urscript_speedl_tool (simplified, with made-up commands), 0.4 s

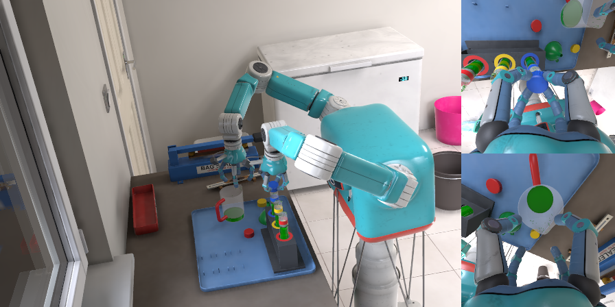R -87 978 1659, 0 100 -1, 10 1 99, 70, tips 0 -42 123, 41 0 123, 0 41 123, -41 0 123. L 33 916 1494, -8 97 23, -79 -20 57, 27, tips 0 19 122, 21 0 122, 0 -21 123, -20 0 122. Base. Camera 1134, -5 47 88, 99 11 0

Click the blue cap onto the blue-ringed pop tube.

right: speedl(in_tool([0.000, 0.000, 0.000, 0.00, 0.00, 0.00]), a=5)
right: rq_move(113)
right: set_thumb([0.000, 0.000, 0.000])
right: set_index([0.000, 0.000, 0.000])
right: set_middle([0.000, 0.000, 0.000])
right: set_ring([0.000, 0.000, 0.000])
left: speedl(in_tool([0.002, -0.005, 0.024, 0.00, 0.00, 0.00]), a=5)
left: rq_move(231)
left: set_thumb([0.000, 0.000, 0.000])
left: set_index([0.000, 0.000, 0.000])
left: set_middle([0.000, 0.000, 0.000])
left: set_ring([0.000, 0.000, 0.000])
set_base([0.000, 0.000, 0.000])
